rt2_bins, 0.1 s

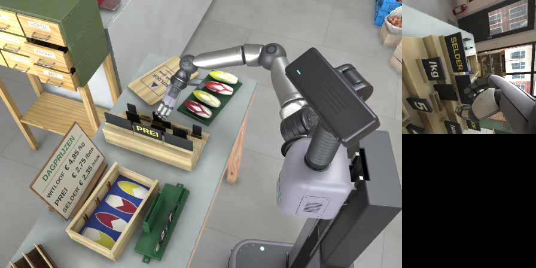R 528 -335 1007, 46 1 -89, 13 99 9, 30, tips 13 18 104, 17 61 105, 4 61 105, -11 61 102. Base. Camera 294 584 2123, 6 -60 -80, -99 -11 0

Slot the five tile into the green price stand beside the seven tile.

0 128 126 118 123 129 132 161 128 128 128 128 128 128 128 128 128 128 128 128 128 128 128
